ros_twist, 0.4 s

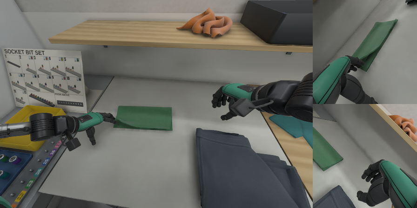R 442 -151 984, 16 5 -99, 93 34 17, 32, tips 15 23 125, 21 70 125, 4 71 125, -13 71 122, -27 72 110. L 402 285 829, 12 -6 -99, -88 46 -13, 96, tips 15 10 124, 21 -108 123, 4 -108 125, -13 -104 122, -28 -101 104. Base. Head 8 38. Camera 141 12 1295, 70 11 -71, 14 -99 -2

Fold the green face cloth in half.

right_twist: {linear: {x: 0.000, y: 0.000, z: 0.000}, angular: {x: 0.00, y: 0.00, z: 0.00}}
right_gripper: {position: 0.032}
right_thumb: {thumb_x: 0.000, thumb_y: 0.000, thumb_z: 0.000}
right_index: {index_x: 0.000, index_y: 0.000, index_z: 0.000}
right_middle: {middle_x: 0.000, middle_y: 0.000, middle_z: 0.000}
right_ring: {ring_x: 0.000, ring_y: 0.000, ring_z: 0.000}
right_little: {little_x: 0.000, little_y: 0.000, little_z: 0.000}
left_twist: {linear: {x: -0.003, y: 0.001, z: 0.000}, angular: {x: 0.00, y: 0.00, z: 0.00}}
left_gripper: {position: 0.096}
left_thumb: {thumb_x: 0.000, thumb_y: 0.000, thumb_z: 0.000}
left_index: {index_x: 0.000, index_y: 0.022, index_z: 0.009}
left_middle: {middle_x: 0.000, middle_y: 0.003, middle_z: 0.001}
left_ring: {ring_x: 0.000, ring_y: 0.000, ring_z: 0.000}
left_little: {little_x: 0.000, little_y: 0.000, little_z: 0.000}
cmd_vel: {linear: {x: 0.000, y: 0.000}, angular: {z: 0.000}}
head: {pan: 0.00, tilt: 0.00}
